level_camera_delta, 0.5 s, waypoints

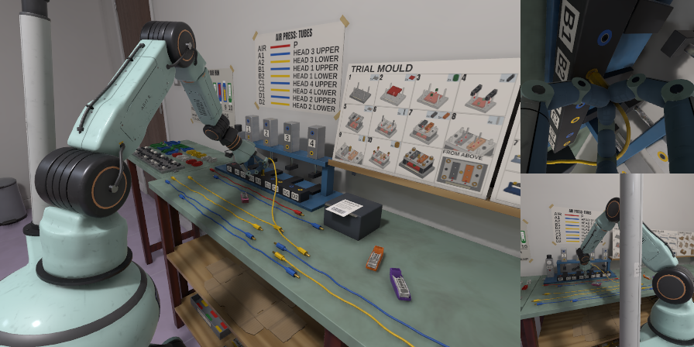R 2 364 1077, 63 72 29, 65 -69 32, 1, tips 0 -6 129, 9 4 132, -9 4 132. Base. Camera 438, -1 34 94, 100 2 0

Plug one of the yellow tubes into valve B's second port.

R500510500499500500499t500504498i486493490m514493490 B500500500
